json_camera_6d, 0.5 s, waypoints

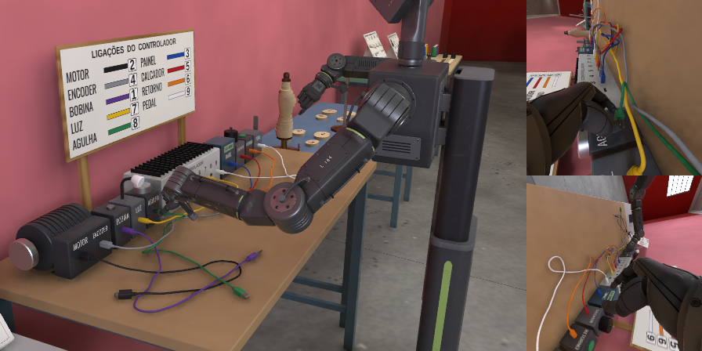R 137 -225 1958, -57 70 43, -29 31 -90, 14, tips 12 21 104, 13 58 105, 6 36 62, -8 34 55, -18 33 50. L -273 98 1537, -66 58 49, -34 35 -87, 3, tips 13 -29 104, 13 -51 105, 5 -38 52, -9 -36 47, -18 -35 42. Base. Camera 652, 2 -94 -33
{"right": {"position": [0.137, -0.225, 1.958], "rotation": [0.766, 0.642, -0.028, -0.293, 0.310, -0.904], "gripper": 0.014, "thumb": [0.012, 0.021, 0.104], "index": [0.013, 0.058, 0.105], "middle": [0.006, 0.036, 0.062], "ring": [-0.008, 0.034, 0.055], "little": [-0.018, 0.033, 0.050]}, "left": {"position": [-0.273, 0.098, 1.537], "rotation": [0.674, 0.739, 0.031, -0.342, 0.349, -0.873], "gripper": 0.003, "thumb": [0.013, -0.029, 0.104], "index": [0.013, -0.051, 0.105], "middle": [0.005, -0.038, 0.052], "ring": [-0.009, -0.036, 0.047], "little": [-0.018, -0.035, 0.042]}, "base": [0.000, 0.000, 0.000]}

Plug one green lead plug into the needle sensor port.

{"right": {"position": [0.137, -0.225, 1.958], "rotation": [0.766, 0.642, -0.028, -0.293, 0.310, -0.904], "gripper": 0.014, "thumb": [0.013, 0.021, 0.104], "index": [0.012, 0.057, 0.105], "middle": [0.006, 0.036, 0.062], "ring": [-0.008, 0.033, 0.055], "little": [-0.018, 0.033, 0.049]}, "left": {"position": [-0.279, 0.097, 1.539], "rotation": [0.672, 0.740, 0.033, -0.340, 0.348, -0.874], "gripper": 0.000, "thumb": [0.014, -0.045, 0.098], "index": [0.015, -0.036, 0.099], "middle": [0.005, -0.038, 0.052], "ring": [-0.008, -0.036, 0.047], "little": [-0.018, -0.035, 0.042]}, "base": [0.000, 0.000, 0.000]}
